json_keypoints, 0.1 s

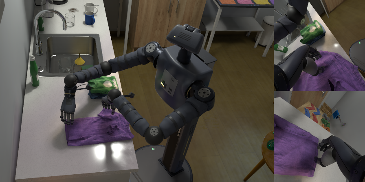R 631 -175 78, 5 7 -100, 52 85 8, 31, tips 15 24 124, 21 70 125, 4 70 125, -12 70 121, -28 72 109. L 392 -139 78, 2 8 -100, 31 95 8, 35, tips 15 -22 124, 21 -72 125, 4 -72 125, -13 -72 122, -28 -74 110. Base. Camera 1119 978 1434, -47 -58 -66, -83 54 11
{"right": {"points": [625.2, -182.9, 197.2, 617.9, -196.1, 75.5, 644.1, -152.9, 79.8], "thumb": [15.0, 24.0, 124.1], "index": [20.8, 69.9, 125.4], "middle": [4.3, 69.6, 125.0], "ring": [-12.5, 70.2, 121.4], "little": [-27.9, 72.3, 109.4]}, "left": {"points": [389.1, -147.7, 197.8, 400.4, -112.6, 80.3, 383.6, -164.5, 76.0], "thumb": [15.0, -22.0, 124.5], "index": [21.1, -71.7, 125.3], "middle": [3.9, -71.9, 125.4], "ring": [-12.7, -72.3, 121.7], "little": [-27.6, -73.9, 109.6]}, "base": [0.0, 0.0, 0.000]}

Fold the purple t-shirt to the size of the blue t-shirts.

{"right": {"points": [625.0, -184.5, 196.9, 617.6, -197.8, 75.1, 644.0, -154.4, 79.5], "thumb": [15.2, 23.8, 124.0], "index": [20.8, 69.7, 126.1], "middle": [4.3, 69.5, 125.1], "ring": [-12.5, 70.1, 121.5], "little": [-27.8, 72.1, 109.4]}, "left": {"points": [388.7, -150.1, 197.4, 399.9, -115.0, 80.0, 383.2, -166.8, 75.6], "thumb": [14.9, -22.1, 124.5], "index": [21.1, -71.6, 125.4], "middle": [3.9, -71.8, 125.4], "ring": [-12.7, -72.2, 121.8], "little": [-27.5, -73.7, 109.6]}}
